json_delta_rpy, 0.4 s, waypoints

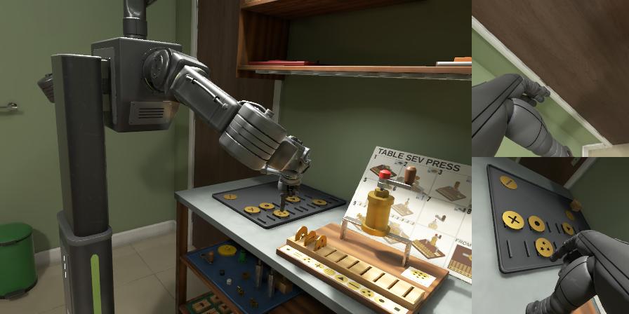R 388 -299 943, 0 3 -100, 72 69 2, 42, tips 12 2 104, 13 76 105, 5 36 62, -8 34 56, -18 32 50. L 294 608 1241, 31 14 -94, -85 -40 -34, 81, tips 13 10 103, 18 -89 104, 3 -90 105, -11 -90 102, -24 -88 86. Base. Camera -287 -917 1304, 60 76 -24, 79 -60 6

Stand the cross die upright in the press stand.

{"right": {"position": {"x": 14.1, "y": 107.3, "z": -12.0}, "rotation": {"roll": -21.4, "pitch": -20.3, "yaw": 29.1}, "thumb": {"thumb_x": 0.0, "thumb_y": 0.2, "thumb_z": 0.0}, "index": {"index_x": 0.0, "index_y": 0.2, "index_z": 0.0}, "middle": {"middle_x": 0.0, "middle_y": 0.6, "middle_z": -0.6}, "ring": {"ring_x": -0.1, "ring_y": 0.5, "ring_z": -0.6}, "little": {"little_x": 0.2, "little_y": 0.3, "little_z": 0.4}}, "left": {"position": {"x": -0.5, "y": 0.2, "z": 0.0}, "rotation": {"roll": -0.1, "pitch": 0.0, "yaw": 0.0}}, "base": {"forward": 0.0, "left": -0.2, "turn_left": 0.0}}
